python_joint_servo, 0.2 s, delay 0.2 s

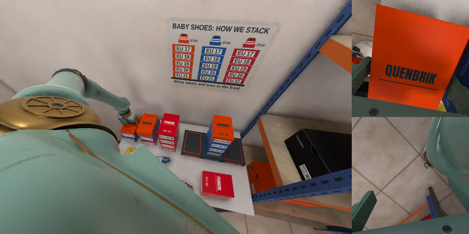R joints -11 19 -45 36 22 -16 35, 26 -310 561, 0 0 -100, 1 100 0, 110. L joints 54 74 -115 67 123 -34 -161, 249 608 823, 0 -1 -100, 50 -86 1, 110. Torso joints 473. Base. Head 41 50. Camera 87 51 1505, 48 42 -77, 65 -76 0
right.servo_j([-0.188, 0.337, -0.786, 0.628, 0.377, -0.272, 0.620])
right.gripper.move(0.110)
left.servo_j([0.937, 1.298, -2.005, 1.161, 2.144, -0.600, -2.803])
left.gripper.move(0.110)
torso.move(0.473)
base.move(0.000, 0.000, 0.000)
head.move(0.714, 0.880)

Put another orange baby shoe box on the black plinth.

right.servo_j([-0.187, 0.337, -0.787, 0.626, 0.378, -0.270, 0.619])
left.servo_j([0.859, 1.238, -1.971, 1.076, 2.213, -0.570, -2.876])
